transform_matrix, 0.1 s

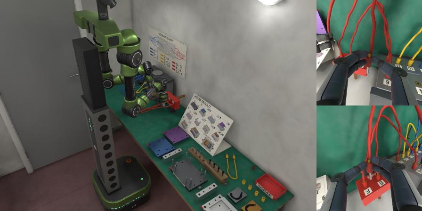R 398 -74 984, 10 44 -89, 4 89 45, 8, tips 0 -13 143, 12 11 145, -12 13 146. L 417 87 1032, 16 -26 -95, 8 97 -25, 8, tips 0 13 144, 12 -11 146, -12 -13 146. Base. Camera -520 -1490 2150, 44 69 -57, 84 -54 -1
right matrix: -0.994 0.044 0.103 0.398 0.086 0.892 0.445 -0.074 -0.072 0.451 -0.890 0.984; gripper: 0.008; thumb: 0.000 -0.013 0.143; index: 0.012 0.011 0.145; middle: -0.012 0.013 0.146
left matrix: -0.984 0.077 0.162 0.417 0.033 0.966 -0.258 0.087 -0.176 -0.248 -0.952 1.032; gripper: 0.008; thumb: 0.000 0.013 0.144; index: 0.012 -0.011 0.146; middle: -0.012 -0.013 0.146
base: 0.000 0.000 0.000

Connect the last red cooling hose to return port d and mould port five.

right matrix: -0.995 0.021 0.093 0.424 0.052 0.938 0.343 -0.005 -0.080 0.347 -0.935 0.983; gripper: 0.000; thumb: 0.000 0.005 0.134; index: 0.012 -0.004 0.139; middle: -0.012 -0.003 0.139
left matrix: -0.995 -0.001 0.101 0.431 -0.025 0.974 -0.227 0.161 -0.098 -0.229 -0.969 1.030; gripper: 0.000; thumb: 0.000 -0.006 0.135; index: 0.012 0.006 0.139; middle: -0.012 0.002 0.140
